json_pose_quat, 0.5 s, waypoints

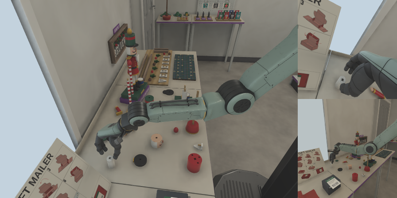R 798 213 89, 6 18 -98, 95 -31 0, 44, tips 19 24 149, 31 87 150, 8 87 150, -14 49 79. Base. Camera 515 651 739, 18 -77 -61, -98 -20 -3
{"arm": {"position": [0.798, 0.213, 0.089], "rotation": [0.056, -0.805, -0.586, -0.077], "gripper": 0.044, "thumb": [0.019, 0.024, 0.149], "index": [0.031, 0.087, 0.150], "middle": [0.008, 0.087, 0.150], "ring": [-0.014, 0.049, 0.079]}, "base": [0.000, 0.000, 0.000]}

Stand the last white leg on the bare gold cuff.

{"arm": {"position": [0.797, 0.218, 0.058], "rotation": [0.059, -0.804, -0.586, -0.080]}}
